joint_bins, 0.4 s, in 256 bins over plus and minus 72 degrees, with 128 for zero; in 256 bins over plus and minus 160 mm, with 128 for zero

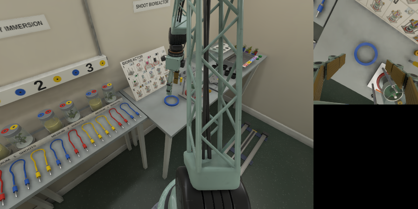R joints 41 35 111 -1 34 115, 564 -463 133, -1 0 -100, 42 -91 0, 130. Torso joints 155. Base. Camera 41 155 738, 54 -48 -69, -67 -74 0

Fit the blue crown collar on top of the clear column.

128 136 131 128 117 128 189 128 128 128 128
